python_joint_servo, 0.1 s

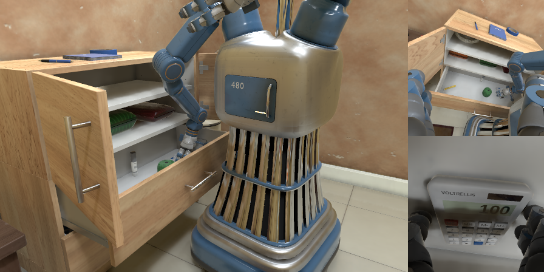R joints 50 117 -50 85 -17 -56 -32, 29 -436 327, 16 -23 -96, 87 48 3, 108, tips 0 -66 116, 15 66 117, -15 63 118. L joints 11 30 -1 119 64 60 -34, 428 54 931, 9 -94 -32, -91 -22 37, 115, tips 0 72 116, 15 -71 117, -15 -71 117. Torso joints 76. Camera 945 495 877, -71 -63 -33, -66 75 -1
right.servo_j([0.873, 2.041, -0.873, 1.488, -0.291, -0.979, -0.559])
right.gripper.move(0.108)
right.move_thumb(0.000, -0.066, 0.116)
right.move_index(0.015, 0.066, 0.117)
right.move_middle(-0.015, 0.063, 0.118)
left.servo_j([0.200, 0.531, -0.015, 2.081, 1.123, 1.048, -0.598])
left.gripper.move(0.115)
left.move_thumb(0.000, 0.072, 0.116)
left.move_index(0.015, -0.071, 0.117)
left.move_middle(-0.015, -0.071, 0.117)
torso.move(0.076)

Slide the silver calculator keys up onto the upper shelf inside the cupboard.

right.servo_j([0.879, 2.039, -0.869, 1.483, -0.293, -0.974, -0.566])
right.gripper.move(0.087)
right.move_thumb(0.000, -0.055, 0.116)
right.move_index(0.015, 0.054, 0.118)
right.move_middle(-0.015, 0.051, 0.118)
